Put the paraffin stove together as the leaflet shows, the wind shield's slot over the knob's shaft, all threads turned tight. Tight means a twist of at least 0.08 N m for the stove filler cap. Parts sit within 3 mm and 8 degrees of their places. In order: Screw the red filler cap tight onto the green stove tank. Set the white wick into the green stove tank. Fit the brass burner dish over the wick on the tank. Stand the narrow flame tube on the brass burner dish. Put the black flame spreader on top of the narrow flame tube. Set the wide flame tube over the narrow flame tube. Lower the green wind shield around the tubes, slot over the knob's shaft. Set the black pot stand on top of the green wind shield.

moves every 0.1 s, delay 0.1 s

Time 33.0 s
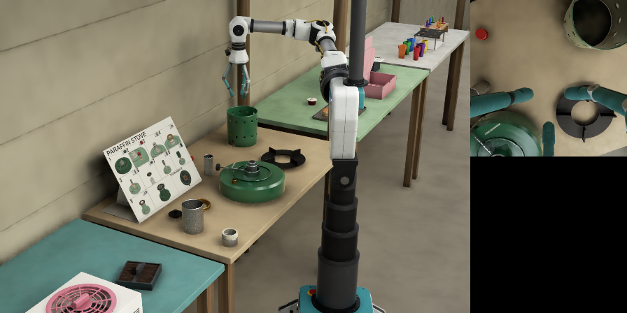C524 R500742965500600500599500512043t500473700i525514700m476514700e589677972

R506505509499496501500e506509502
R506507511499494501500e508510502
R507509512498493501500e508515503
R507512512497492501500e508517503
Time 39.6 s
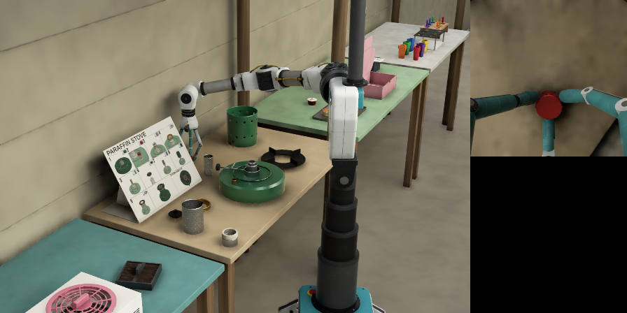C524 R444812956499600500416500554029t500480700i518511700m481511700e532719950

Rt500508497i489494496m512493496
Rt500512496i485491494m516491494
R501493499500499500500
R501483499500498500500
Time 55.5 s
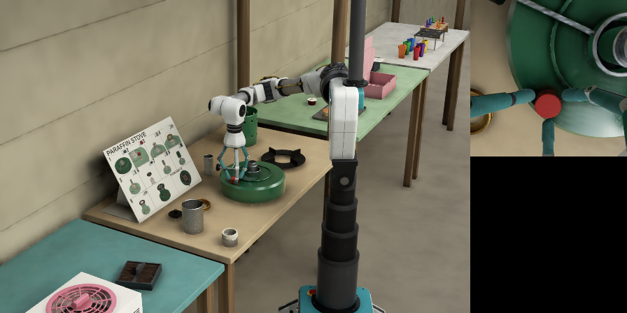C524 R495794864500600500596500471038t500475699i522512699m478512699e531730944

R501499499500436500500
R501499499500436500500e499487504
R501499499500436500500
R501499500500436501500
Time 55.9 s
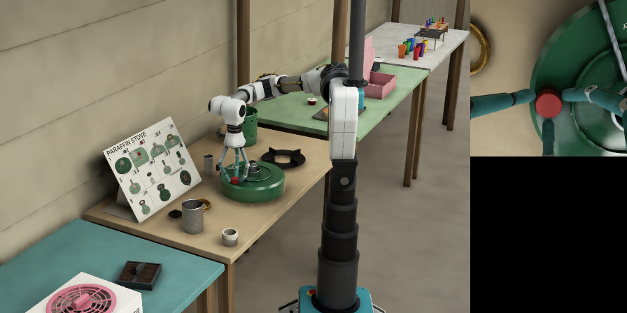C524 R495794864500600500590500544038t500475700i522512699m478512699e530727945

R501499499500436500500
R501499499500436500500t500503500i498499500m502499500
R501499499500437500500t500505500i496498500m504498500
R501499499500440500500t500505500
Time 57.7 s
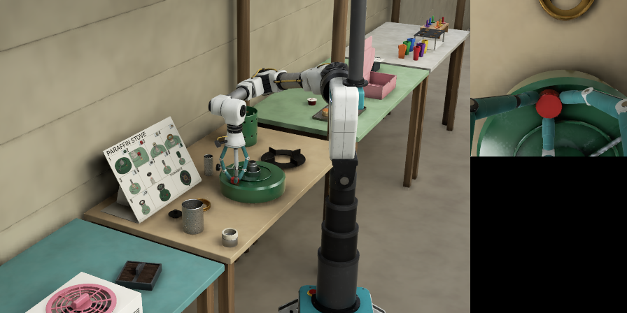C524 R495794864500600500490500599027t500481699i517511700m483510699e529721946

R500500499500557500500
R501500499500561500500e503506500
R501500499500562500500t500510497i489492496m510494496
R501500499500563500500t500511497i488491496m512493496
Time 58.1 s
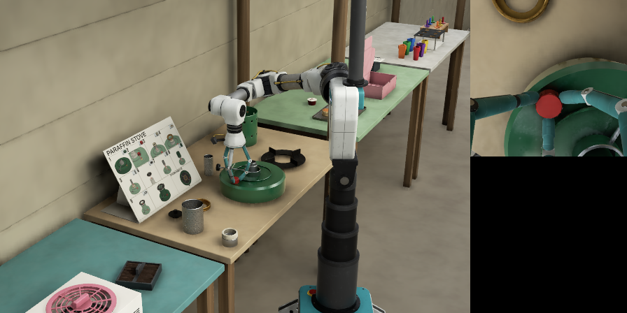C524 R495794864500600499542500591027t500480699i517511699m483510699e530724946

R501500499500563500500t500512497i486490495m513492495
R501499499501563500500
R501499500501563500500
R501499500500563500500
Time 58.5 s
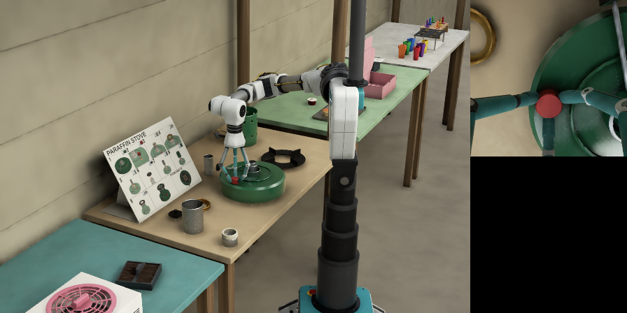C524 R495795864500600499592500539026t500480700i517511699m484509699e530726945

R501499500500563500500
R501499499500563500500
R501499499500563500500
R502500499500561500500e504508500
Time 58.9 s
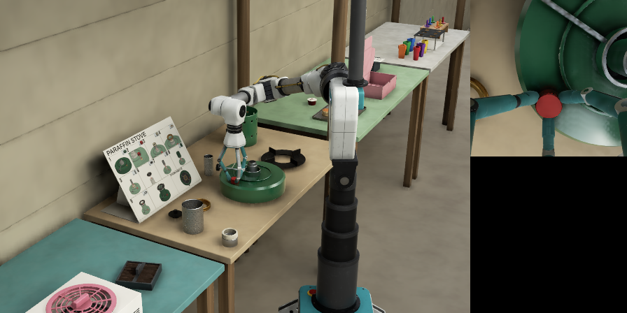C524 R495795864500600500595500468026t500480700i518510699m484510699e531730945

R502499500500555500500
R502499499500548500500i484496495m510488496
R502499499500542500500i483499495m508485495
R502499499500538500500i483500495m508483495
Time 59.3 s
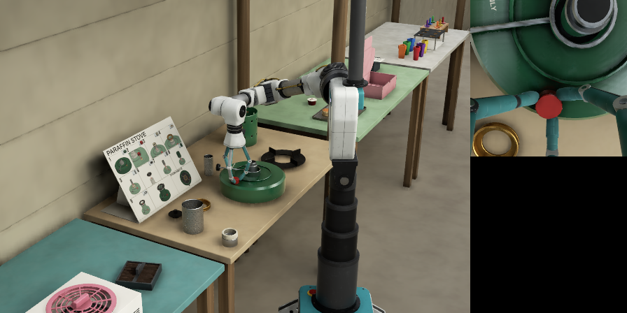C524 R495795864500600500556500417026t500481700i519506699m486514699e532733944

R501499499500527500500i482502495m507482495
Ri484504496m508481495
hold
hold
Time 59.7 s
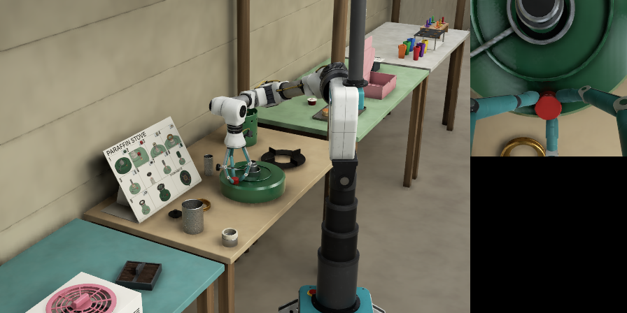C524 R495795864500600500524500403026t500481700i517507699m485514699e533735944

Ri484503496
hold
R501499498500502500500t500506498i492501498m505491498
R501499498500505500500t500499500i500499500m500501500
R501499499500506500500i501499500m499501500
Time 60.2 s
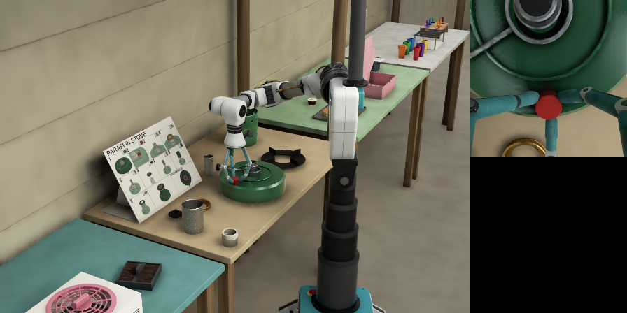C524 R495795864500600500523500403027t500480700i517509699m484513699e533735943

R501499499500505500500t500499500i501500500m498501500
Rt500499500i501501500m497500500
Rt500498500i502502500m497501500
Rt500494500i505504500m495501500
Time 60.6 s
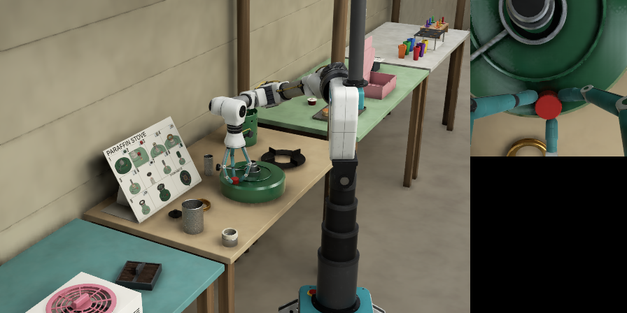C524 R495795864500600499518499402032t500478700i520509699m482515699e533735943

Ri504504500m496500500
Rm496499500
R501497499
R501487498501499500500i500501500m499499500
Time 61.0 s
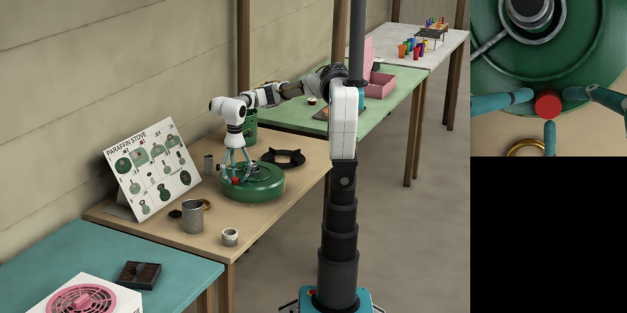C524 R495795864500600499518499402042t500472700i524513699m477515699e533735943

R501476495501496500500t500498499i502502500m497501500
R499469481500489500500t500492499i507505500m493504500e481481490
R499469465500482500500t500489500i510506501m490506501e469475480
R498476450500478500500m492504500e460469470
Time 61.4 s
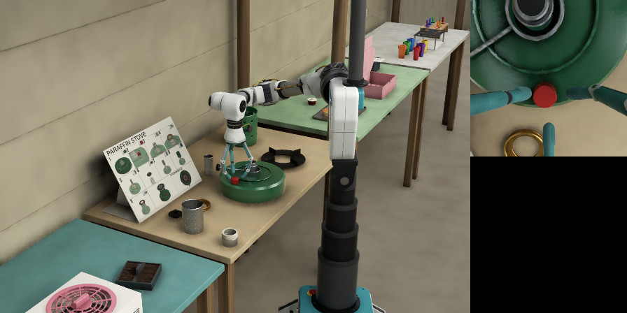C524 R495788861500600500525500403052t500467699i528516699m472517699e530733942

R498485442500476500500i504503500e460477462
R497492439500475500500
R497497438500475500500
R498500438500475500500
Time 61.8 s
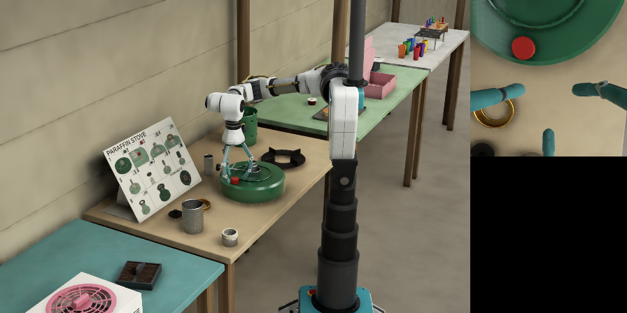C524 R493783843500600500551500414065t500461700i534520699m466520699e516725929

R498503438500475500500
R498505438500475500500
R498506439500475500500
R498507439499475501500
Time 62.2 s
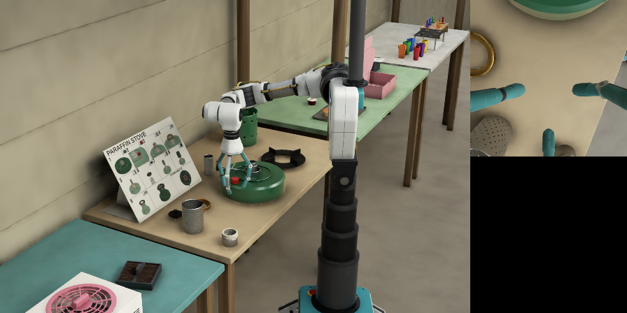C524 R492784822501600501574500432065t500461700i534520699m466520699e507725910

R498508439499475501500
R498510439499475501500
R498510439500476500500
R498512440500476500500
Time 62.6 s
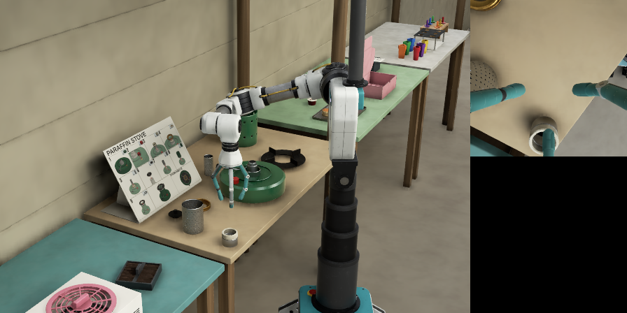C524 R491787802500600500590500456065t500461700i534520699m466520699e502724891

R498513442499476501500
R498514449499478501500
R499514459499482501500
R499515472499487501500
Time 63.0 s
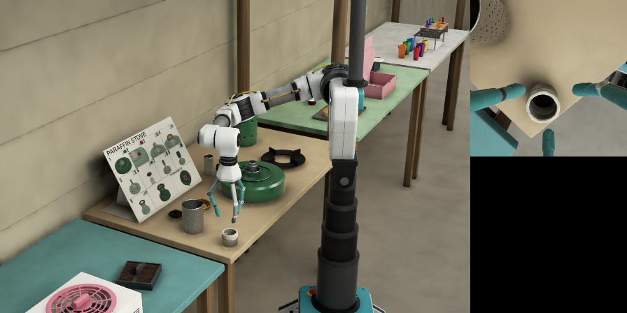C524 R490792783501600501598500482065t500461700i534520699m466520699e501724873

R500516484499492501500
R500511493
R501506497
R501501499500499500500
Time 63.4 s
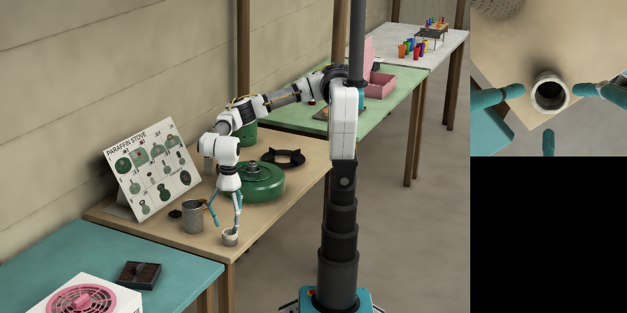C524 R489797778500600500600500491065t500461700i534520699m466520699e502725866

hold
hold
hold
R501505500
R502512501
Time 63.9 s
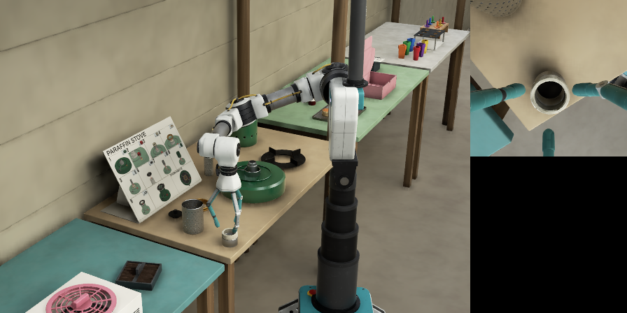C524 R489797778500600500600500492065t500461700i534520699m466520699e502725866

R502519501
R502520501t500503500i498498500m502499500
R501517500t500505500i496497500m504498500
R501514500t500505500
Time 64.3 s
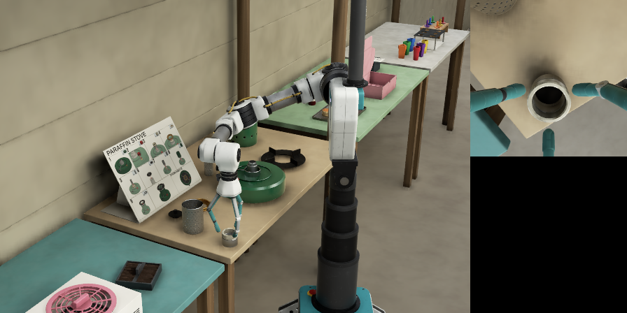C524 R490803778500600500600500492063t500462700i533519699m467519699e503728866

Rt500505500i496498500m504498500
Rt500506500i496498500m504498500
Rt500506500i496498500m504498500
Rt500501500i499500500m500499500
Rt500504499i494496499m506496499
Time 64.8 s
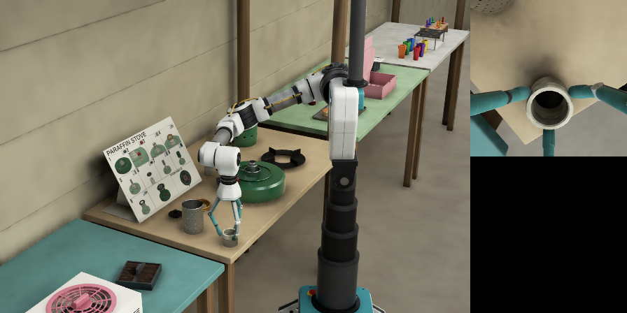C524 R490806778500600500600500492053t500469700i529517700m471517700e503730866

Rt500509497i489493497m511493497
R502495502t500512497i485491496m515491496
R503487506
R505477518
R507472535
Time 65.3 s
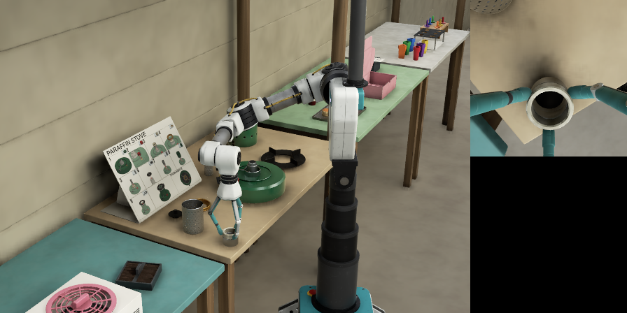C524 R490805779500600500600500492050t500470699i528516699m472516699e503729867

R511469550m515493496
R513469559
R514469562t500508498i485493496m516495496
R514470563
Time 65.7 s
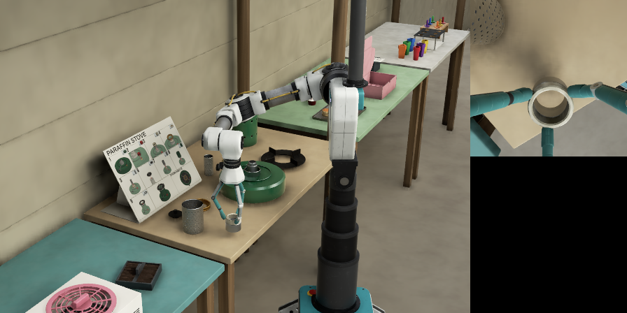C524 R493795793500600499600500492050t500472699i529515699m471515699e501726882

R514471564i484494496
R514471564
R514471564
R514471563i484495496m516495496
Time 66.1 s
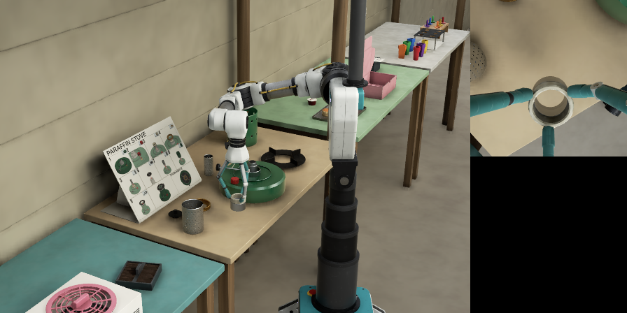C524 R497786815499600499600501492050t500472699i529516699m471516699e503721903

R514472563
R514473563
R515475564
R515476565
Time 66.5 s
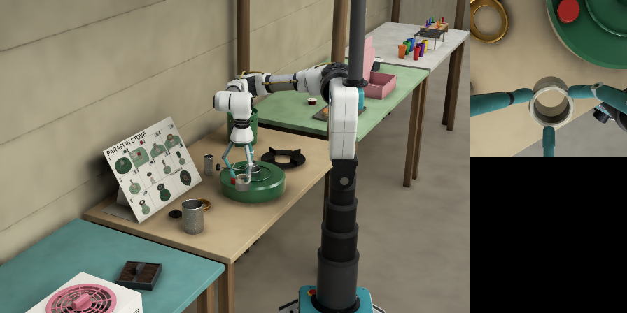C524 R502776836500600499600500492050t500472699i529516699m471517699e511716924

R515478566i483495496
R515479566
R515483566
R514488564t500506499i483495496m517495496
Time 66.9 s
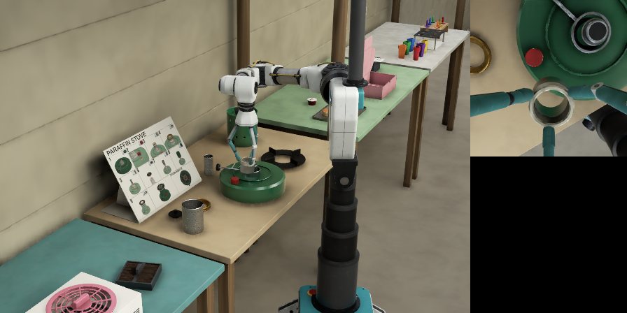C524 R507769859500600499600500492050t500473698i529517699m471517699e525712945

R513495557
R511504547
R508511532
R505515518
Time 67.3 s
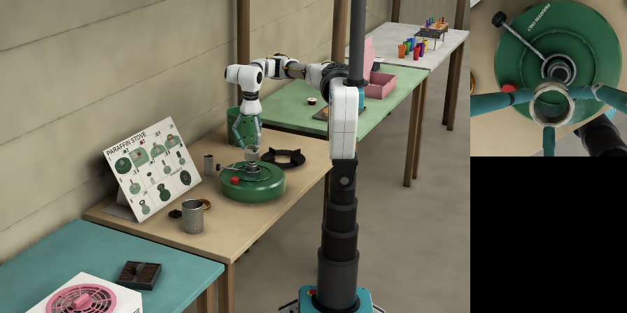C524 R511767879500600499600500492050t500473699i528517699m471517699e544708960

R503513508t500505499m517496496
R501508502
hold
hold
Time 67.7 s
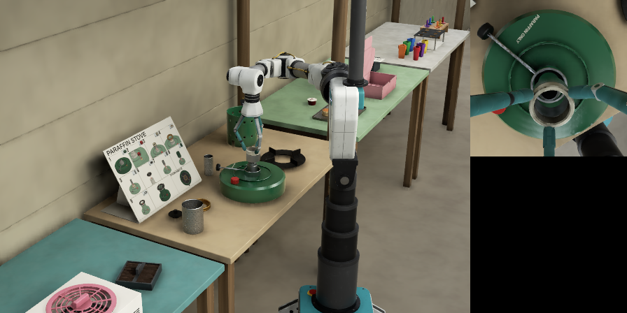C524 R512771885500600500600500492050t500473699i529517699m471518699e550709963

R501499498t500504499i482496496
Rm518495496
hold
Rm518496496
R500500499
R498503499500500499500
R498506499
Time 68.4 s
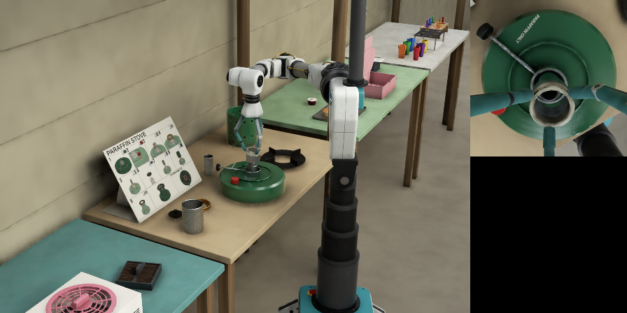C524 R512772885500600500600500492050t500473699i528517699m471518699e550709963

R498509499
R500513499t500503500
R501519499
R501524499
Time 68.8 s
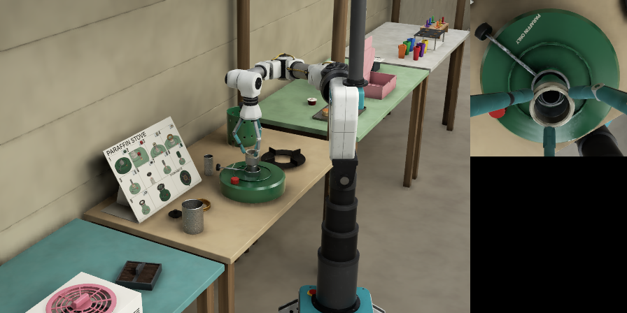C524 R511775885501600500600499492050t500473699i528517699m471518699e550711963

R501527499t500504499
R501525499t500502499i491498498m509498498
R501519499t500500499i500500501m500500501
R501512498t500499500i501500500m499500500
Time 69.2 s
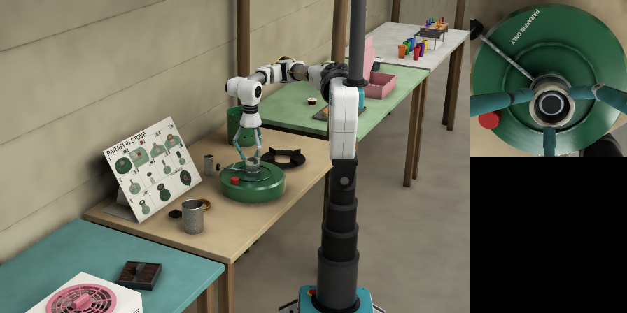C524 R511784885501600500600499492050t500473699i529517699m471518699e551714963

Rt500498501i501501500m499501500
Rt500497500i501501499m499501499
Rt500497500i502501500m498502500
Rt500491500i505503500m495503500
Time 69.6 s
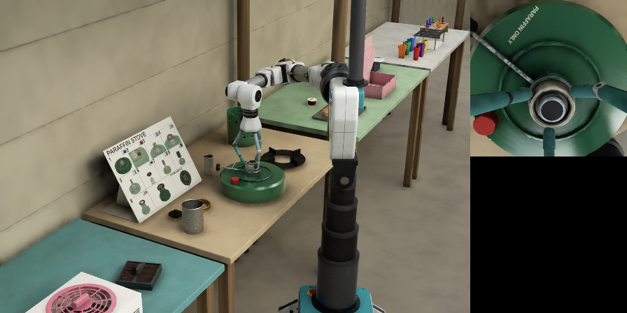C524 R511787885501600500600499492055t500470699i531519700m469519699e551715963

Ri504502500m496501500
Ri502500500m498500500
R501497499t500498500
R501488499
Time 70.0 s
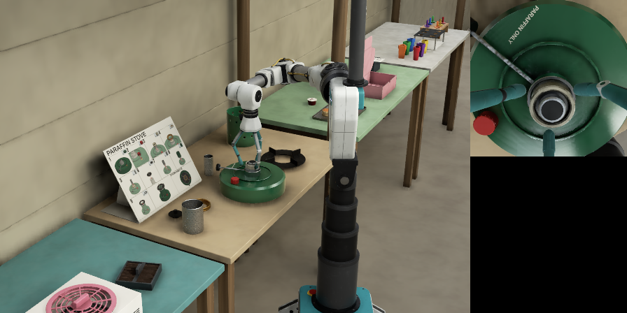C524 R511787884501600500600499492067t500462699i535521700m465520699e551715963

R498477497t500496500i502501500m498501500
R488467490t500491500i507504500m493504500e485490493
R476465480t500486500i512507500m488507500e470490484
R462475470t500487500i512507500m488507500e457496473
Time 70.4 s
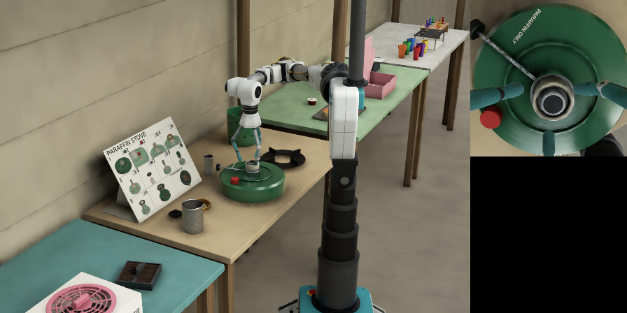C524 R510781884501600500600499492072t500457699i537521700m463521699e549714962

R453490463e453502467
R448506460i503502500
R447515459m499500500
R449522460
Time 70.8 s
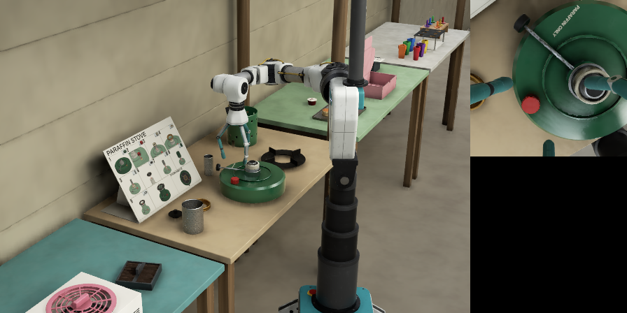C524 R496776873502600500600498492099t500444699i548528700m452528699e533713952

R450526462
R452530463
R453533464500500502500
R456535465
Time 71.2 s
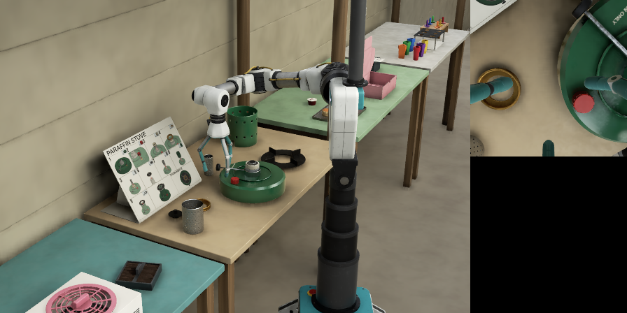C524 R478785861502600500600498492099t500444699i548528700m451528699e520718937

R459537468
R468536475
R477533482
R487527490
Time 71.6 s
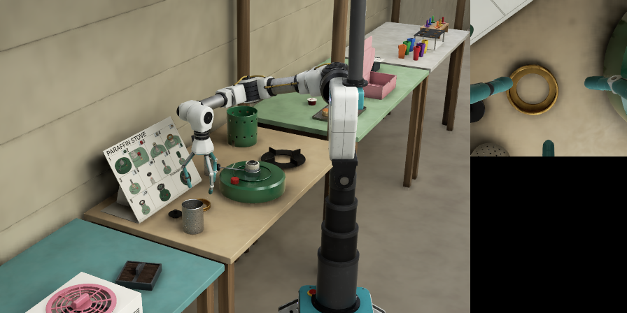C524 R464797850502600500600498492099t500444699i548528700m451528699e512723923

R495521495
R499513498
hold
R501501499
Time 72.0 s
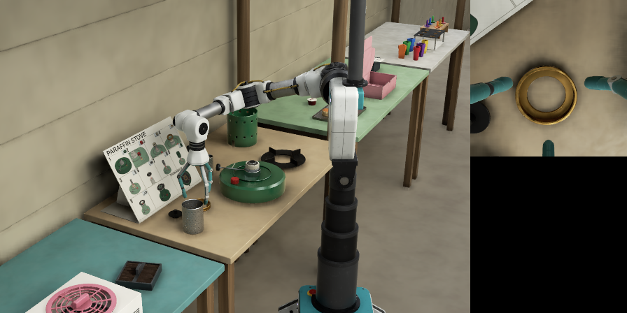C524 R460805848501600500600499492099t500444699i548528700m451528699e511727920

hold
hold
R500508498
R500517497t500503500i498499500m503499500
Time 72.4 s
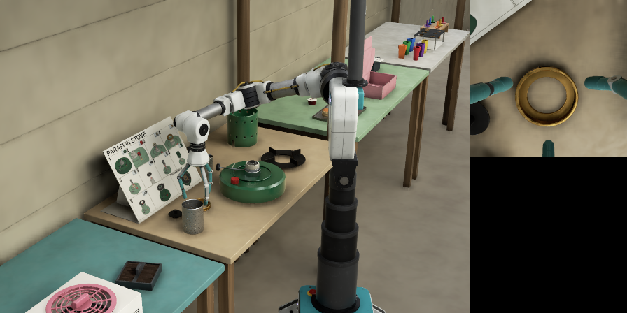C524 R460806848501600500600499492099t500444699i548528700m451528699e512727920

R500522497t500506500i496498500m505498500
R500519498
R500512498500500501500t500505500i496498500m504497500
R501505499t500505500i496498500m504497500
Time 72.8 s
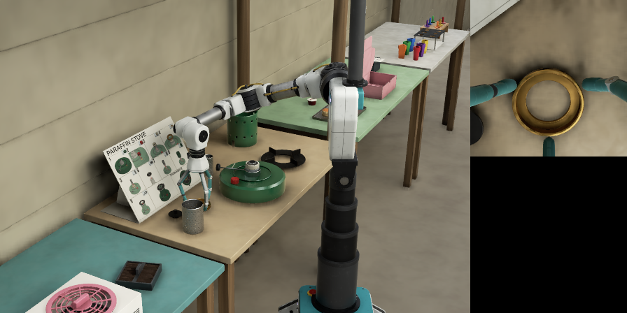C524 R460813847501600500600499492089t500450699i545526700m456526699e512730918

Rt500505500i496497500m504497500
Rt500500501i496497500m501500500
Rt500503500i496497500m505497500
Rt500508499i490495499m510494499
R501494499t500513498i485492498m516491498
R501485499
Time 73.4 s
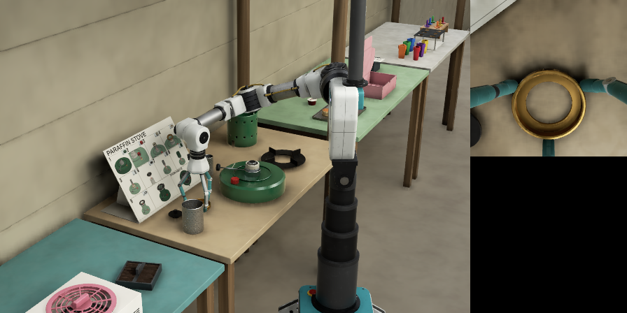C524 R460814847500600500600500492084t500452699i542524700m457524700e512731918

R504470501
R508456504i486491498m515490498
R516448510
R525446516
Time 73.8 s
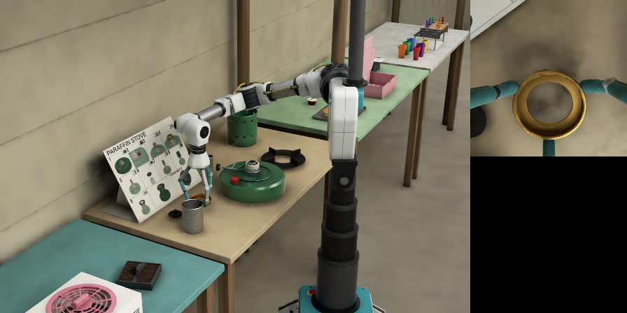C524 R461806847500600500600500492083t500454699i542525700m458525699e512727920

R533450522
R538455526
R542460529
R546465531
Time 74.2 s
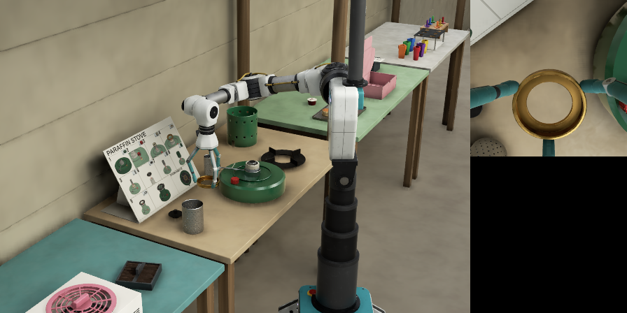C524 R470789854499600500600501492083t500454699i542524700m458524699e516720931

R548469533
R550474534
R551479535
R552483535
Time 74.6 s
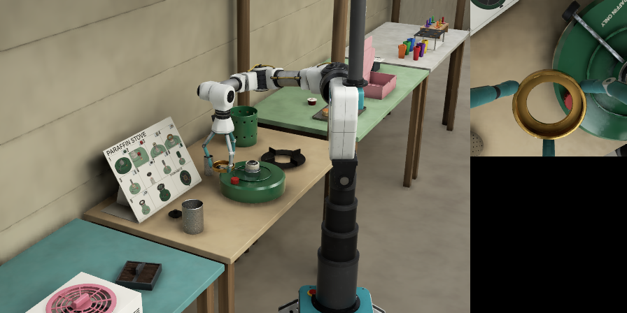C524 R486779865499600500600501492083t500454699i542524700m458524699e526716944

R552488534
R549493533e547488537
R543500529
R534507523
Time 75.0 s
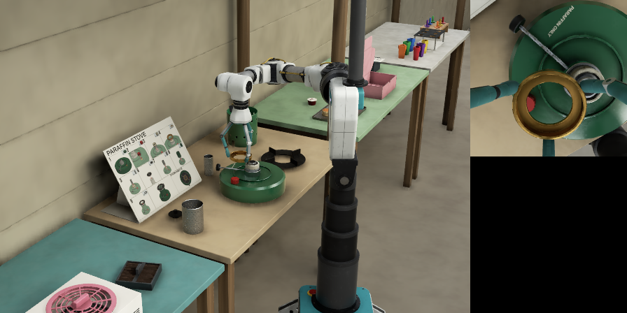C524 R503774877499600500600501492083t500454699i542524700m458524699e540713957

R524512515
R514514508
R507512503i485492498m516491498
R503507500
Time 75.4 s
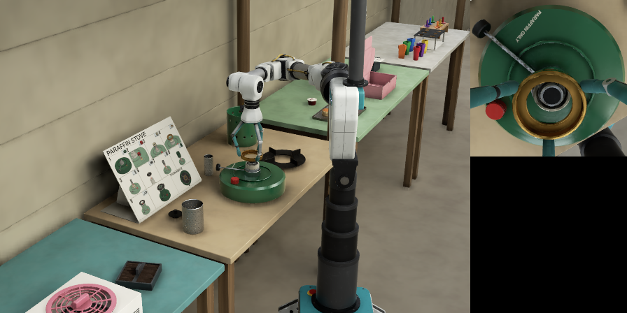C524 R512778884500600500600500492083t500454699i542524700m458524699e550712963

hold
hold
hold
R500504499
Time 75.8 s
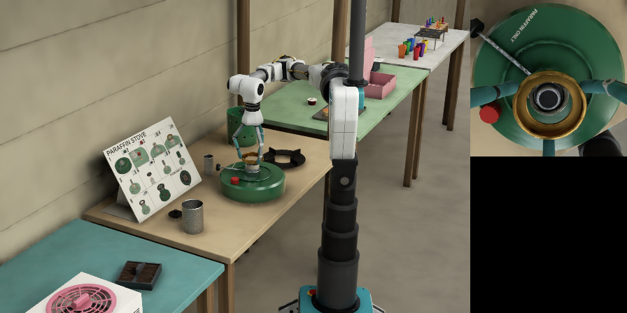C524 R513780884500600500600500492083t500454699i542525700m458525699e551712964

R500509500
R500511500
R500509499
R500507499
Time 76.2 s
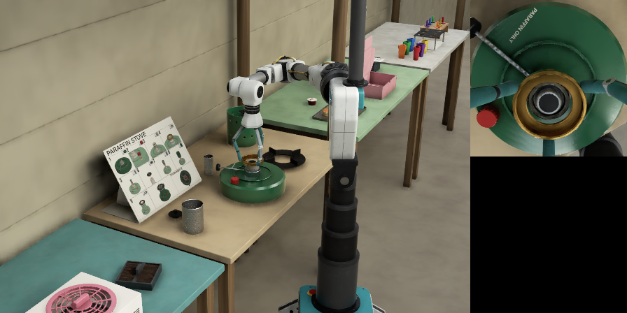C524 R512783885500600500600500492083t500454699i542525700m458525699e551713964

R500506499
R501504499
hold
hold
